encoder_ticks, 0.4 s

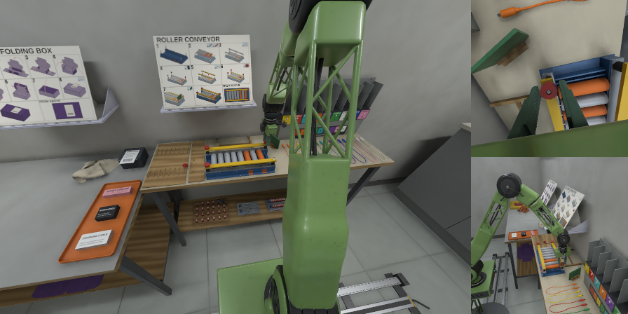R joints 9 28 115 0 36 -101, 731 -105 77, 0 0 -100, -100 -3 0, 34. Torso joints 553. Base. Camera 23 182 627, 74 -11 -66, -15 -99 0
2150,2372,3360,2050,2459,900,34,553,0,0,2048

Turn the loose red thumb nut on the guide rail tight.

2150,2372,3360,2050,2460,476,34,553,0,0,2048
